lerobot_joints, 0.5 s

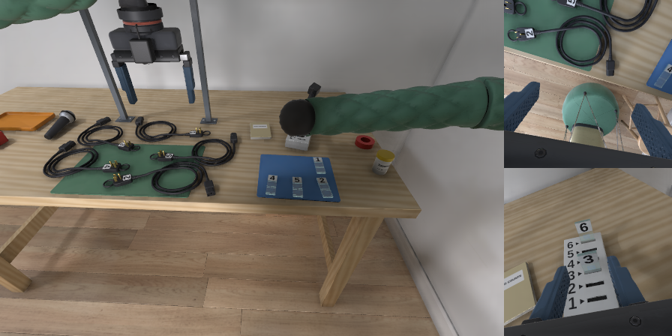R joints 99 44 -106 121 -149 90 104, 813 -191 91, 81 -31 -50, -36 -93 0, 46. L joints 111 49 -87 119 111 -99 72, 620 168 264, 0 0 -100, 0 -100 0, 110. Torso joints 476. Camera 147 -3 465, 76 -2 -64, -3 -100 0
{"right_j1.pos": 99.3, "right_j2.pos": 43.9, "right_j3.pos": -106.0, "right_j4.pos": 120.8, "right_j5.pos": -148.9, "right_j6.pos": 89.9, "right_j7.pos": 103.5, "right_grip.pos": 42, "left_j1.pos": 111.1, "left_j2.pos": 48.8, "left_j3.pos": -87.3, "left_j4.pos": 119.3, "left_j5.pos": 111.0, "left_j6.pos": -99.1, "left_j7.pos": 72.5, "left_grip.pos": 100, "t1.pos": 476.1}

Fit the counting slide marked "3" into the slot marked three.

{"right_j1.pos": 104.3, "right_j2.pos": 44.0, "right_j3.pos": -102.5, "right_j4.pos": 125.9, "right_j5.pos": -142.0, "right_j6.pos": 95.7, "right_j7.pos": 102.6, "right_grip.pos": 42, "left_j1.pos": 111.1, "left_j2.pos": 48.7, "left_j3.pos": -87.2, "left_j4.pos": 119.1, "left_j5.pos": 111.1, "left_j6.pos": -99.2, "left_j7.pos": 72.4, "left_grip.pos": 100, "t1.pos": 475.1}
